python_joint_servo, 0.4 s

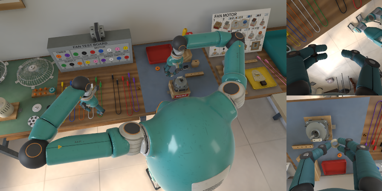R joints 93 64 -60 125 98 -94 6, 382 -144 187, 1 3 -100, 25 97 3, 15, tips 0 -16 145, 12 17 146, -12 15 147. L joints 84 109 -61 134 -71 84 -93, 317 345 202, -1 -1 -100, -76 -65 1, 32, tips 0 25 130, 12 -24 131, -12 -24 131. Torso joints 454. Base. Camera -188 284 1068, 48 -20 -85, -40 -92 -1
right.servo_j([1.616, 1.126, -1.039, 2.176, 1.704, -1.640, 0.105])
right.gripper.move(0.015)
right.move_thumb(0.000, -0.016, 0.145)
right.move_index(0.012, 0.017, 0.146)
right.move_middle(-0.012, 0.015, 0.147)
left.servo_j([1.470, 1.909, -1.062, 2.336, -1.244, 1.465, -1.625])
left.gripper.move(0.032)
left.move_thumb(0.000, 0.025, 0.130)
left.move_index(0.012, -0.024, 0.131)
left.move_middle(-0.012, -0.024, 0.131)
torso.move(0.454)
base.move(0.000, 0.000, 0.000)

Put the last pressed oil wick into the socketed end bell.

right.servo_j([1.539, 1.351, -0.996, 2.317, 1.757, -1.592, 0.022])
right.gripper.move(0.000)
right.move_thumb(0.000, -0.013, 0.144)
right.move_index(0.012, 0.014, 0.145)
right.move_middle(-0.012, 0.012, 0.146)
left.servo_j([1.468, 1.906, -1.063, 2.334, -1.246, 1.466, -1.625])
left.move_thumb(0.000, 0.025, 0.129)
